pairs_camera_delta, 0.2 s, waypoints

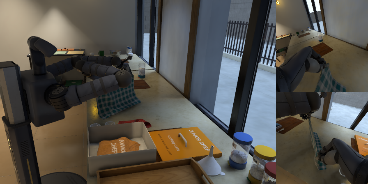R -270 -45 1453, -15 67 72, 96 -9 28, 0, tips 15 39 125, 22 50 125, 4 48 126, -12 47 122, -28 48 109. L -58 -143 1722, 45 73 51, 0 57 -82, 0, tips 16 -39 125, 21 -50 126, 4 -48 126, -12 -47 122, -28 -49 109. Base. Camera 707, 1 -94 -35

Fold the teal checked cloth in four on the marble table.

R: position x=-12 y=+10 z=+13 rotation rx=+0.2 ry=-0.1 rz=+0.3 thumb thumb_x=+1 thumb_y=+17 thumb_z=-6 index index_x=-2 index_y=-9 index_z=-4 middle middle_x=+0 middle_y=-6 middle_z=-2 ring ring_x=+0 ring_y=+0 ring_z=+0 little little_x=+0 little_y=+0 little_z=+0 | L: position x=-12 y=+9 z=+13 rotation rx=-0.7 ry=-0.7 rz=+0.5 thumb thumb_x=+1 thumb_y=-18 thumb_z=-7 index index_x=-1 index_y=+10 index_z=-4 middle middle_x=+0 middle_y=+5 middle_z=-2 ring ring_x=+0 ring_y=+0 ring_z=+0 little little_x=+0 little_y=+0 little_z=+0 | base forward=+0 left=+0 turn_left=+0.0
